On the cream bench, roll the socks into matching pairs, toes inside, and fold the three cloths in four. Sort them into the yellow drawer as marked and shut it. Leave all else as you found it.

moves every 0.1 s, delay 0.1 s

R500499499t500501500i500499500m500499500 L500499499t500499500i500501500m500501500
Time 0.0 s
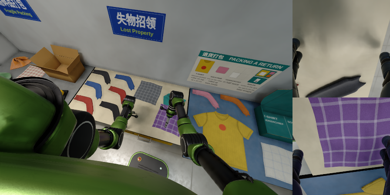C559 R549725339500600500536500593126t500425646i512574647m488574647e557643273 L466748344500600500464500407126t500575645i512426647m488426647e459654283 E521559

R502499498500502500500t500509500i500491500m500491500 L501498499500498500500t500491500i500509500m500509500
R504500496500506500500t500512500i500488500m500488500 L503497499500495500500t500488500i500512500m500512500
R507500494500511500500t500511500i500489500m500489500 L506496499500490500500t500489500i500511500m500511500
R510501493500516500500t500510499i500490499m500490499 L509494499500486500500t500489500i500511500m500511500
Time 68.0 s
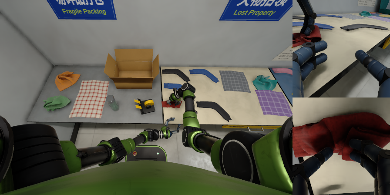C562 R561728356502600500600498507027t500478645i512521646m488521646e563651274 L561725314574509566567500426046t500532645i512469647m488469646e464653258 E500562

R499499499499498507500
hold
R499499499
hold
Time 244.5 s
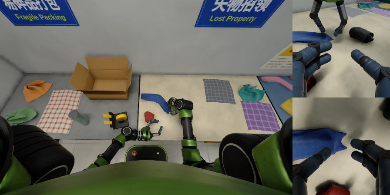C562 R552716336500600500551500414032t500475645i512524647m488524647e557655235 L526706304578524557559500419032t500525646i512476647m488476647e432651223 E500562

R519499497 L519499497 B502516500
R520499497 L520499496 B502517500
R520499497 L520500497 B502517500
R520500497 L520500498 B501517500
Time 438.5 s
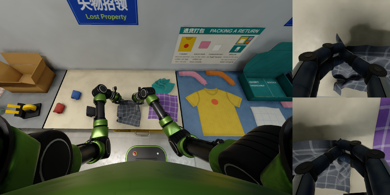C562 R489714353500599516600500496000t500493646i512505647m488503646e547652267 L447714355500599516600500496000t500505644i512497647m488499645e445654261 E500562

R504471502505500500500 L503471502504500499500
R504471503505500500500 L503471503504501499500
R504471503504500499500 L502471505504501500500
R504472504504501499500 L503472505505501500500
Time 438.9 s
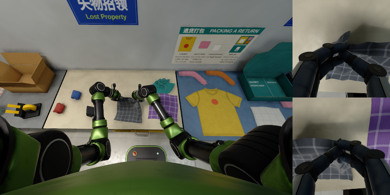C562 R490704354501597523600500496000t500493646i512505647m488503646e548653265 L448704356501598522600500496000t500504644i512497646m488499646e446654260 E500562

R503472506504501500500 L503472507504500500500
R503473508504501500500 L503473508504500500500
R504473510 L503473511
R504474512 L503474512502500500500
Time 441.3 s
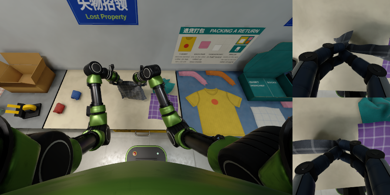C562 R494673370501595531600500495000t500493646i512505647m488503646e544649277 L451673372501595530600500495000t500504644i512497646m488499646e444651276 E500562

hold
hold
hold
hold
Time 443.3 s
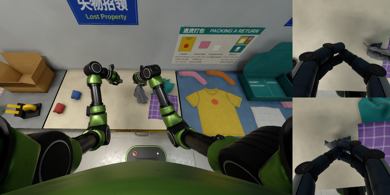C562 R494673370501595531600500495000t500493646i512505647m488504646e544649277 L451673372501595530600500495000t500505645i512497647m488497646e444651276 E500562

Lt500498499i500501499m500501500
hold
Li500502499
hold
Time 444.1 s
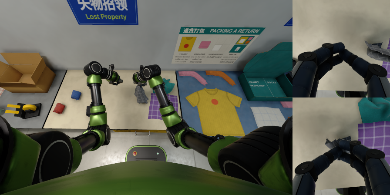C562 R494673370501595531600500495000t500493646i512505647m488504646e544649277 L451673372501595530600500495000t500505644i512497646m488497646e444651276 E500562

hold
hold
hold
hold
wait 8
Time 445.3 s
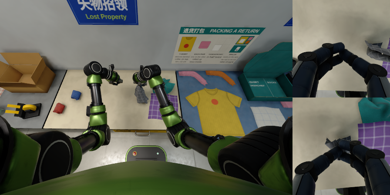C562 R494673370501595531600500495000t500493646i512505647m488504646e544649277 L451673372501595530600500495000t500505644i512497646m488497646e444651276 E500562

hold
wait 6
R500502497 L500502497
R500505494 L500506494
R500510490 L500511490
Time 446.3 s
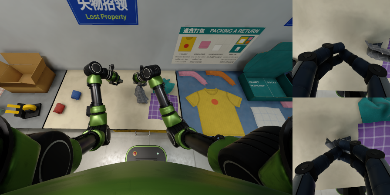C562 R494674370501595531600500495000t500493646i512505647m488504646e544649277 L451674372501595530600500495000t500505644i512497646m488497646e444651276 E500562

R500514487 L500514487
R500516485 L500515485m500501500
R500516484 L500516484
R500516484 L500516484
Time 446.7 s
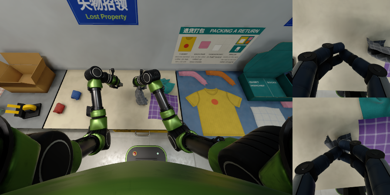C562 R494679366502595531600500495000t500493646i512505647m488504646e546650273 L451678368501595530600500495000t500505644i512497646m488497646e444652271 E500562

R500516484 L500516484m500502499
R500515484 L500515484
R500515483499500500500 L500514484
R500515482 L500514483499500500500
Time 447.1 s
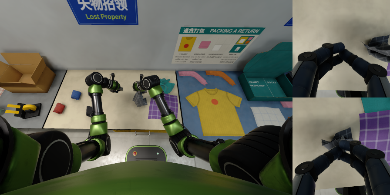C562 R494684360502595531600500495000t500493646i512505647m488504646e548652268 L450684363501595530600500495000t500505644i512497646m488497646e445654265 E500562

R500514482499500500500 L500514482
R500514483499500500500 L500514482
R500514483 L500514482499500500500
R499514482499500500500 L499514482
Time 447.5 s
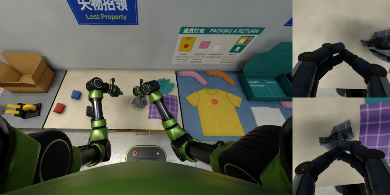C562 R493690355502596529600500495000t500493646i512505647m488504646e550653263 L450690357501596530600500495000t500505644i512497646m488497646e446655259 E500562

R499514482 L499514482499500500500m500501500
R500513482499500500500 L500513482
R500513482 L500513482499500500500
R500513482499500500500 L500513481m500501499
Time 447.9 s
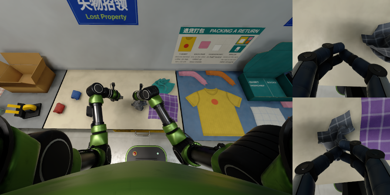C562 R493695349502596528600500495000t500493646i512505647m488504646e552654258 L450695351501596528600500495000t500505644i512497646m488497646e447655253 E500562

R500513481 L500513481499500500500m500502499
R500513481499500501500 L500512481498500500500
R500512481498500501500 L500512481
R500512480 L499512481
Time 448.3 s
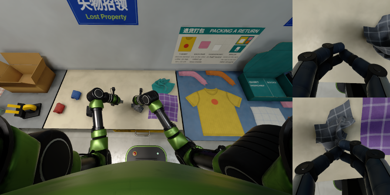C562 R493700342502596527600500495000t500493646i512505647m488504646e554655254 L450699345502596527600500495000t500505644i512497646m488497646e448655247 E500562

R499511481 L499512481499500500500
R500512480499500500500 L499511480
R500511481499500500500 L500511481498500501500
R500509483 L500509483
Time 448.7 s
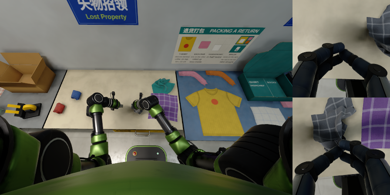C562 R492704336501597526600500495000t500493646i512505647m488504646e557655249 L449704338502597525600500495000t500505644i512497646m488497646e449655241 E500562

R500507487499500500500 L500507488
R500504493 L500504492
hold
hold
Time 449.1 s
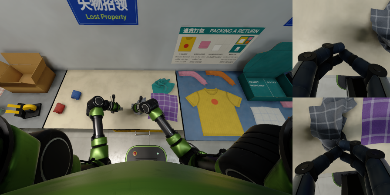C562 R492706332501597525600500495000t500493646i512505647m488504646e558655247 L449706334501597524600500495000t500505644i512497646m488497646e450655238 E500562

hold
hold
hold
hold
hold
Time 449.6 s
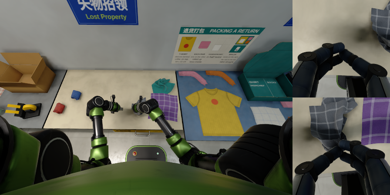C562 R492706332501597524600500495000t500493646i512505647m488504646e558655247 L449706334501597524600500495000t500505644i512497646m488497646e450655237 E500562

hold
hold
hold
hold
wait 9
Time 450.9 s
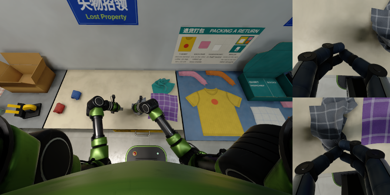C562 R492706332501597524600500495000t500493646i512505647m488504646e558655247 L449706334501597524600500495000t500505644i512497646m488497646e450655237 E500562

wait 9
Lm500501500
hold
hold
Lm500502499
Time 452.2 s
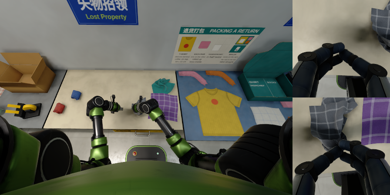C562 R492706332501597524600500495000t500493646i512505647m488504646e558655247 L449706334501597524600500495000t500505644i512497646m488497646e450655237 E500562

hold
hold
hold
hold
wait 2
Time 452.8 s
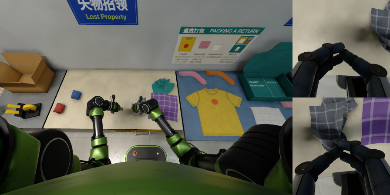C562 R492706332501597524600500495000t500493646i512505647m488504646e558655247 L449706334501597524600500495000t500505644i512497646m488497646e450655237 E500562

hold
hold
hold
hold
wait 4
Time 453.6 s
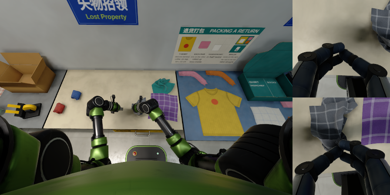C562 R492706332501597524600500495000t500493646i512505647m488504646e558655247 L449706334501597524600500495000t500505644i512497646m488497646e450655237 E500562

hold
Lm500501499
hold
hold
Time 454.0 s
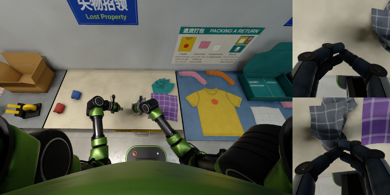C562 R492706332501597524600500495000t500493646i512505647m488504646e558655247 L449706334501597524600500495000t500505644i512497646m488497646e450655237 E500562

hold
hold
hold
hold
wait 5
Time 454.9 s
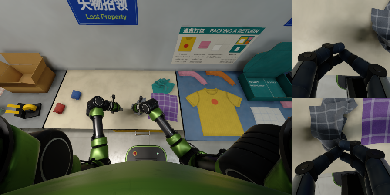C562 R492706332501597524600500495000t500493646i512505647m488504646e558655247 L449706334501597524600500495000t500505644i512497646m488497646e450655237 E500562

hold
hold
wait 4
R501499497t500524486i500480490m500483491 L503501504499500499500t500499500i500500499m500499500
R502499496t500529481i500476486m500478488 L507503509497501499500t500507501i500493501m500493501
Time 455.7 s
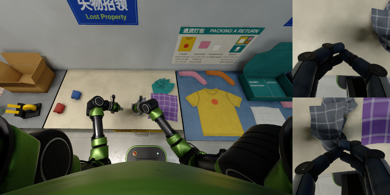C562 R492706332501597524600500495000t500493646i512505647m488504646e558655247 L449706334501597524600500495000t500505644i512497646m488497646e450655237 E500562

R504500494t500530480m500478487 L512506516496501498500t500514501i500485501m500485501
R505500493 L515509520494501498500t500517501i500484501m500484501
R506499492i500476486 L517511524494501498500
R506499492 L517511525493501498500t500506500i500493500
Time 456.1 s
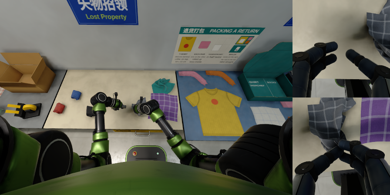C562 R493706330501597525600500495000t500494645i512504647m488503645e559655245 L453709340503598519600498494018t500519646i512484647m488483647e449655244 E500562

R506500491 L517510525494501497500
R506500491t500529481 L517510525494500497500
R506499491 L518510525494500497500
R506499491 L518511525493501497500
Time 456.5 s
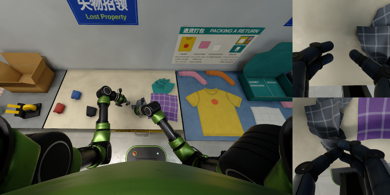C562 R495706327501597525600500495000t500494645i512504647m488502645e561655242 L459713349506599510600494494026t500522645i512479647m488480647e447655257 E500562

R506500492 L518511525493501497500
R505500493 L517510524494501498500
R505500493 L514508521495501498500
R504499494 L511506516
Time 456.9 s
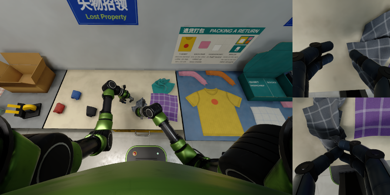C562 R497706325501597525600500495000t500494645i512504647m488502645e563655239 L465717358509600502599491493026t500522645i512479647m488480647e447652271 E500562

L506503508498500499500
L503501503
hold
hold
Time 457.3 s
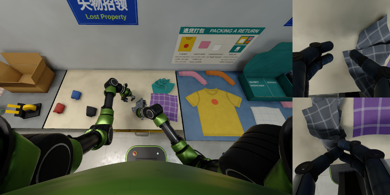C562 R498706324501597525600500495000t500494645i512504647m488502645e564655238 L467719361510599499599490493026t500522645i512479647m488480647e447650277 E500562

R500500499
hold
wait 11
L503502496500498501500
L506505493500496501500
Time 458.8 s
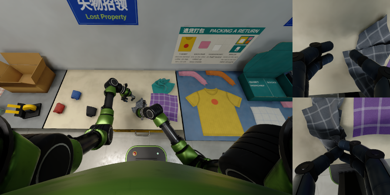C562 R498706324501597524600500495000t500494645i512504647m488502645e564655238 L468719361510599499599490493026t500522645i512479647m488480647e447650277 E500562

L510509488500493503500
L513511485500491504500
L515513483500490504500
L516514482500490504500
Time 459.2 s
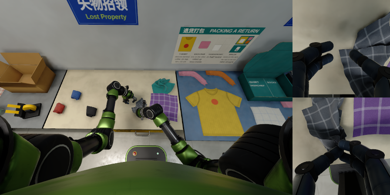C562 R498706324501597524600500495000t500494645i512504647m488502645e564655238 L471722357507600499600493502026t500522645i512479647m488480647e448652273 E500562

L516515483500490504500
L515516484500490504500
L513518485500491504500
L511519488500492502500
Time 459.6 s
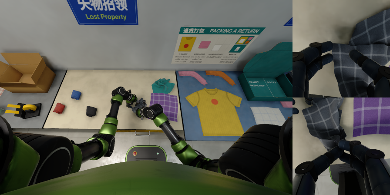C562 R498706324501597524600500495000t500494645i512504647m488502645e564655238 L476728352502600500599498514026t500522645i512479647m488480647e450653266 E500562

L507518491
L505514494501497500500
L503509496501498500500
hold
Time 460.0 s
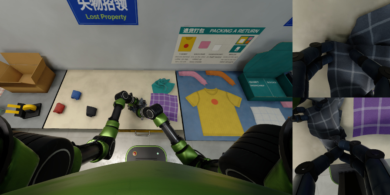C562 R498706324501597524600500495000t500494645i512504647m488502645e564655238 L479734349500600500598500520026t500522645i512479647m488480647e450654263 E500562

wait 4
Lm500499500
L499501499
Lt500501501m500499499
L500502499
hold
hold
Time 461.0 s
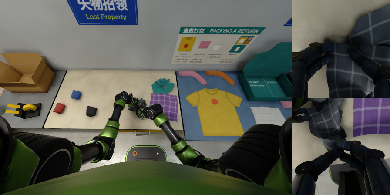C562 R498706324501597525600500495000t500494645i512504647m488502645e564655239 L479734349500600501598499521025t500521645i512479647m488479646e450654263 E500562

Lt500502501m500500501
hold
Lt500503501
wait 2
L499501498t500496500i500506500m500506500
Lt500495500
L499502499
Lt500495500i500506500m500506500
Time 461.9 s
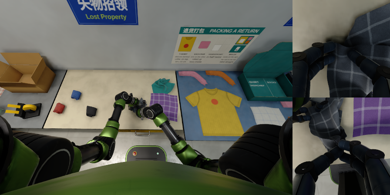C562 R498706324501597524600500495000t500494645i512504647m488502645e564655239 L479734349501600501598499521017t500518645i512483647m488483647e450654263 E500562

Lt500495500i500506500m500505500
Lm500505500
Lt500496501i500506500m500506500
Lt500496501i500506500m500505500
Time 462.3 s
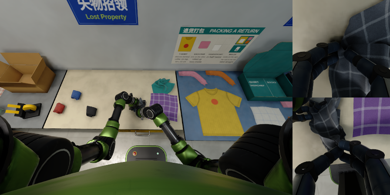C562 R498706324501597525600500495000t500494645i512504647m488502645e564655239 L479734349500600501598499521007t500513645i512489647m488489647e450654263 E500562

Lt500496500i500506500m500505500
L499502498t500495500i500506500m500506500
Lt500495500i500506500m500506500
Lt500495500i500506499m500506499
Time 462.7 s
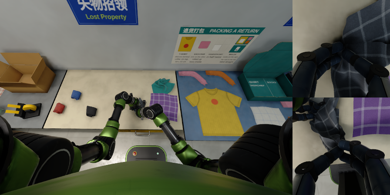C562 R498706324501597524600500495000t500494645i512504647m488502645e564655239 L479734349500600501598499521000t500509646i512495647m488494647e450654263 E500562

Lt500493497i500506497m500506497
L499502498t500481490i500516492m500516492
Lt500471481i500524486m500524486
Lt500469479i500526484m500526485
Lt500470480i500525485
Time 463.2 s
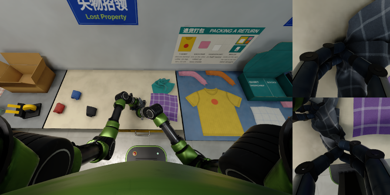C562 R498706324501597524600500495000t500494645i512504647m488502645e564655238 L479734349500600500598500521000t500506645i512498647m488496647e450654263 E500562

Lt500471481
L500501498
L500502499
hold
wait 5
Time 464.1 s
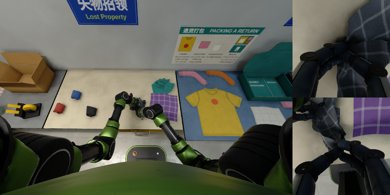C562 R498706324501597525600500495000t500494645i512504647m488502645e564655239 L479735349500600500598500521000t500505644i512499646m488496647e450654263 E500562

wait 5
R499497500 L496498498500498500500
R499494501 L492493499500496500500
R497490503 L487487499501494500500
R497487504501500500500 L484481500501492500500
R496486505 L482478499501490499500
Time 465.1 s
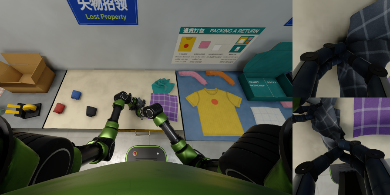C562 R497705324501597524600500495000t500494645i512504647m488502645e563655239 L477733349500600501597500525000t500505644i512499646m488496647e450654261 E500562

R496486504 L481477499501490499500
R496486505501500500500 L481478499501490500500
R496486505 L482478499501490500500
R497487505 L482478498501490500500
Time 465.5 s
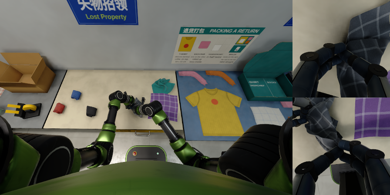C562 R496700327501597525600500495000t500494645i512504647m488502645e562655241 L470725349501600502593498536000t500505644i512499646m488496647e448655256 E500562

R497487505501500500500 L483477497501490500500
R497487505 L483476497502491500500
R496487504 L484476496502491500500
R496487504501500500500 L484476496501491499500
